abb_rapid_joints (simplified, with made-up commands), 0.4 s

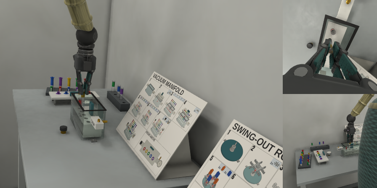R joints 143 17 14 118 -41 -35 -45, 650 -208 164, 0 0 -100, 99 -14 0, 10. Torso joints 699. Camera 124 -1521 576, 51 82 -28, 86 -50 10
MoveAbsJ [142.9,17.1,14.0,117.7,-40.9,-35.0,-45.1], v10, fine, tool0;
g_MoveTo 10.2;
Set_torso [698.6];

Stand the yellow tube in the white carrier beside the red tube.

MoveAbsJ [140.3,15.9,13.1,117.6,-41.9,-31.8,-44.2], v80, fine, tool0;
g_MoveTo 7.5;
